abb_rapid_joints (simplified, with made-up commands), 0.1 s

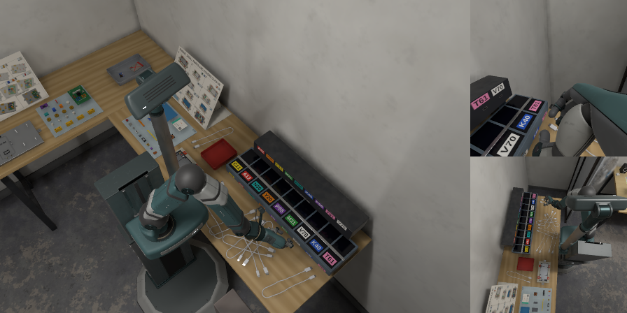R joints -45 25 135 -34 58, 403 391 198, -4 68 -73, 100 3 -2, 14, tips 17 26 107, 17 68 107, 6 43 74. Torso joints 711. Base. Camera 794 -141 1703, -46 34 -82, 63 78 -3
MoveAbsJ [-44.7,25.5,134.9,-33.7,58.2], v10, fine, tool0;
g_MoveTo 14.3;
Set_thumb [16.7,26.1,106.6];
Set_index [17.3,67.6,107.4];
Set_middle [6.2,43.4,74.1];
Set_torso [710.6];
Set_base [0.0,0.0,0.0];

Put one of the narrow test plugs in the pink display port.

MoveAbsJ [-42.7,34.4,129.2,-36.0,59.8], v400, fine, tool0;
g_MoveTo 14.6;
Set_thumb [16.8,25.9,106.7];
Set_index [16.7,67.6,107.6];
Set_middle [6.2,43.4,74.0];
